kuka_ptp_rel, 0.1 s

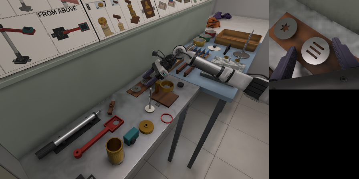R joints 68 67 -68 73 -88 66 -43, 882 -246 25, 59 45 -67, 61 -79 0, 64. Torso joints 618. Camera 600 351 501, 40 -66 -63, -86 -50 -2

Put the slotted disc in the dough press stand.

PTP_REL {A1 -0.04, A2 -0.08, A3 0.08, A4 -0.15, A5 0.19, A6 0.03, A7 -0.10}
GRIP(60.8)
